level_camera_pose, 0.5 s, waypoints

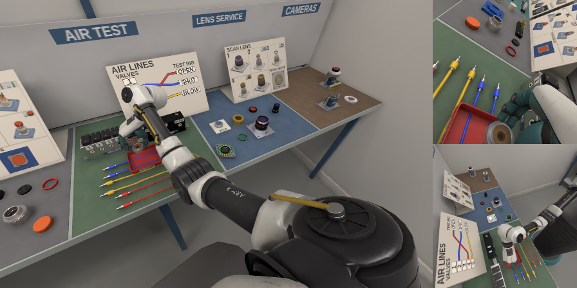R -303 512 460, -2 100 0, -96 -2 -28, 38, tips 15 19 124, 24 72 125, 6 72 125, -10 43 56, -22 42 51. Base. Head -36 46. Camera 1477, 1 73 68, 100 -1 0
R424628365498600500404498472038t500500500i500500500m500500500r500500500l500500500 B500500500 E500500

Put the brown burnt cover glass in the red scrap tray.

R426642364498600500406498467023t500514497i499493499m500494498
